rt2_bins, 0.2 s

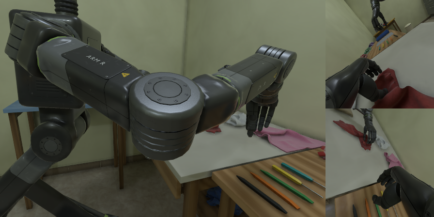R 570 -180 942, 0 0 -100, 53 85 0, 37, tips 15 21 124, 21 73 125, 4 73 125, -12 73 122, -28 75 109. L 591 191 834, 13 -37 -92, -31 86 -39, 47, tips 15 -15 124, 21 -77 126, 4 -78 125, -13 -78 121, -27 -80 110. Base. Camera 235 -663 1139, 13 96 -26, 99 -12 4

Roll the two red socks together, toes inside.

0 128 128 128 128 128 128 156 128 128 128 128 128 128 128 128 128 128 128 128 128 128 128 127 130 128 146 136 128 132 128 127 128 128 128 128 128 128 128 128 128 128 128 128 128 128 128 128
